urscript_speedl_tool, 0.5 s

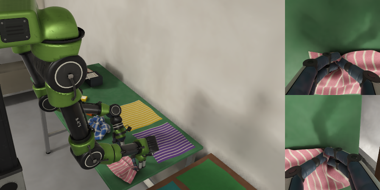R 65 1053 972, 0 100 0, 60 0 -80, 0, tips 0 -19 143, 12 -7 143, -12 -6 142. L -49 1053 1111, 0 100 0, 60 0 -80, 0, tips 0 17 143, 12 7 143, -12 6 143. Base. Camera 1071, 4 52 85, 100 -9 0

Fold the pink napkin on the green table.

speedl(in_tool([0.001, 0.001, 0.000, 0.00, 0.00, 0.00]), a=5) # right
rq_move(171) # right
set_thumb([0.000, -0.073, 0.027]) # right
set_index([0.000, 0.098, 0.024]) # right
set_middle([0.000, 0.091, 0.025]) # right
speedl(in_tool([0.000, 0.000, 0.000, 0.00, 0.00, 0.00]), a=5) # left
rq_move(169) # left
set_thumb([0.000, 0.078, 0.027]) # left
set_index([0.000, -0.094, 0.024]) # left
set_middle([0.000, -0.103, 0.024]) # left
set_base([0.000, 0.000, 0.000])
